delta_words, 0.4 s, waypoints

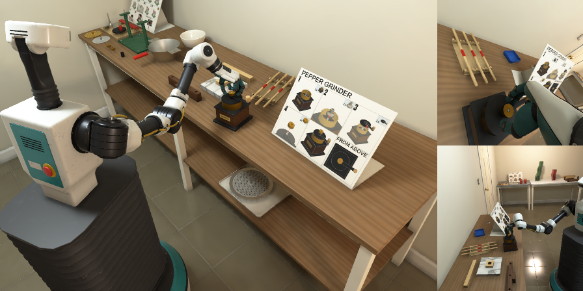R 2 759 1242, 0 100 1, 100 0 -4, 39, tips 15 20 124, 24 74 125, 6 74 125, -10 40 66, -21 39 60. Base. Camera 909, -5 65 76, 100 7 0

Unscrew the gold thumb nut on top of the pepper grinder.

R down 1 away 1 close 10t500506500i500495500m500495500r500500500l500500500 B500500500
